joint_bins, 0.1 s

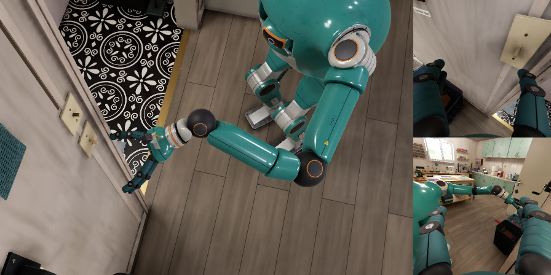R joints 69 56 18 97 -46 87 -128, 442 -204 1231, -6 100 -7, 98 7 16, 126, tips 0 -75 146, 12 74 147, -12 74 147. L joints 87 56 -40 98 -143 60 -44, 736 150 1059, 89 -22 -40, -24 -97 1, 126, tips 0 75 145, 12 -74 147, -12 -74 147. Torso joints 401. Camera 755 631 2309, -18 -32 -93, -85 53 -2

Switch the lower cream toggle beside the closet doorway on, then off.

128 128 128 128 128 128 128 255 128 128 128 128 128 128 128 128 128 128 128 127 127 127 127 128 255 128 128 128 128 128 128 128 128 128 128
